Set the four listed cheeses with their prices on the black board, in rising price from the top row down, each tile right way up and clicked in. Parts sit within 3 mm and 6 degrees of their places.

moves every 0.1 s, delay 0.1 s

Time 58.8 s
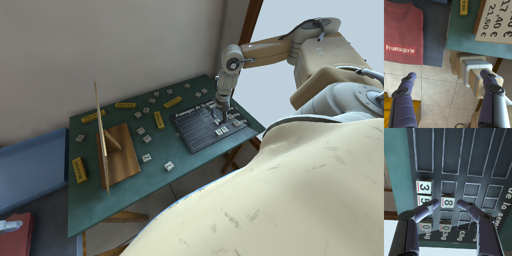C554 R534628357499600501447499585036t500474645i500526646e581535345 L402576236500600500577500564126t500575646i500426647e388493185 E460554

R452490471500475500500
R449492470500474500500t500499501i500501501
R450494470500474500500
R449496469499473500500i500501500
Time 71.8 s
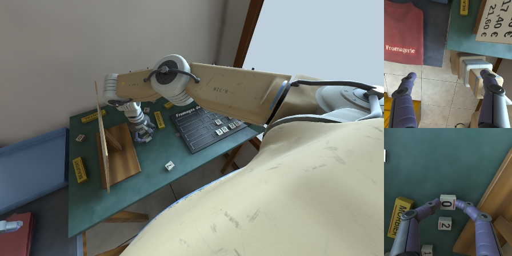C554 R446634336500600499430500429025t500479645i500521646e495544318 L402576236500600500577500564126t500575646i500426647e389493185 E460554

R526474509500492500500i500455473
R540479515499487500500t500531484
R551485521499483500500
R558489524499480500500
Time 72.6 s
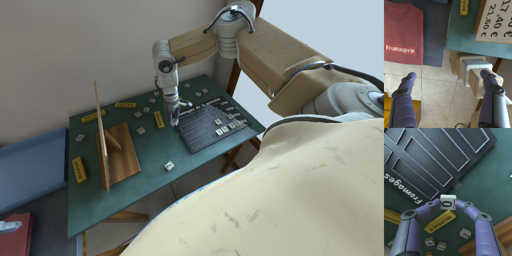C554 R488623354499600500474499403025t500479645i500521646e536528348 L402576236500600500577500564126t500575646i500426647e389493185 E460554

R562499526500479499500
R562500526500479499500
R562501527500478500500
R561502527500478500500
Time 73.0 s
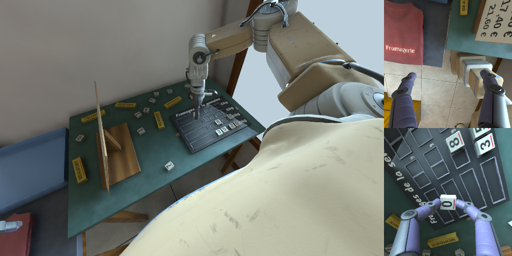C554 R515623366500600499506499400025t500479645i500521646e560527349 L402576236500600500577500564126t500575646i500426647e388493185 E460554

R560504526500479499500
R556506524500480499500e533511495
R553508523500481499500e530513495
R542509518501484500500e520509495
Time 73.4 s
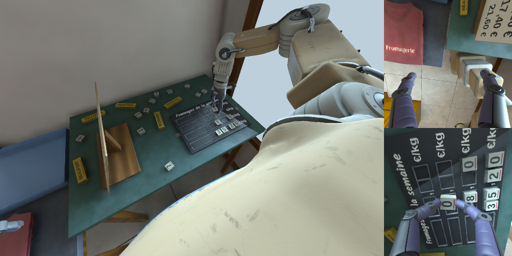C554 R540627377500600499535499406025t500479645i500521646e576532347 L402577236500600500577500564126t500575646i500426647e388493185 E460554

R532508513501487500500e511509496
R520504508501492499500e506507499
R511502503501496499500
R504500501
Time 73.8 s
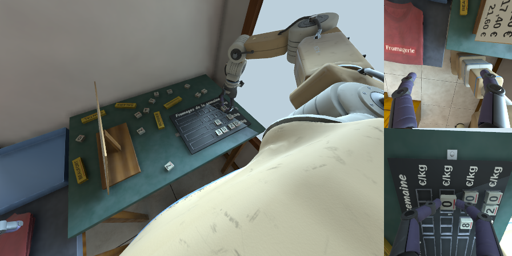C554 R550630381500600499547499412025t500479645i500521646e580534345 L402576236500600500577500564126t500575646i500426647e388493185 E460554

R501499499
hold
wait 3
R499498498
R497498498
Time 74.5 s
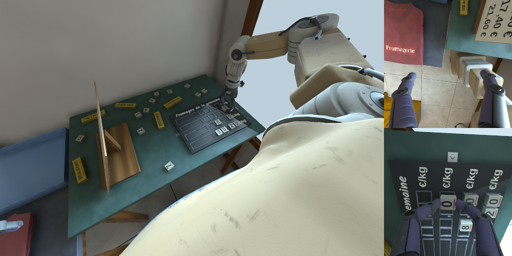C554 R550630381501600500547499412025t500479645i500521646e580534345 L402576236500600500577500564126t500575646i500426647e388493185 E460554

R497498498
R498498498
hold
hold
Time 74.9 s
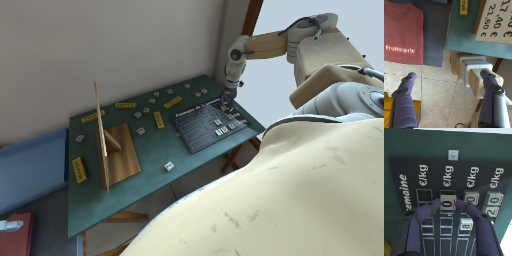C554 R549630381501600500547499412025t500479645i500521646e580534345 L402576236500600500577500564126t500575646i500426647e388493185 E460554

R500499499500499500500
R500502500500498500500
R501506500500497500500
R501507499500497500500
R500506499
